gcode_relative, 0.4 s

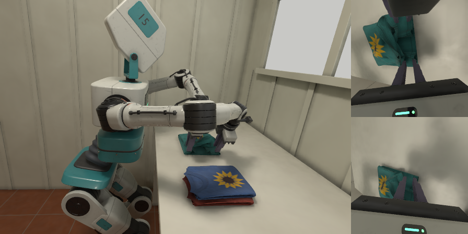R 499 -40 37, -3 51 -86, 5 -86 -51, 22. L 358 -48 37, -3 40 -92, 6 -92 -40, 22. Base. Camera 201 -877 434, 9 95 -29, 99 -7 9

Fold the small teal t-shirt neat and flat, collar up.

T1 G91 G1 X1.7 Y-17.4 Z-0.2 A-6.9 B-0.5 C0.2 S22.1
T2 G91 G1 X0.4 Y-17.9 Z0.1 A-5.6 B0.0 C0.0 S21.7
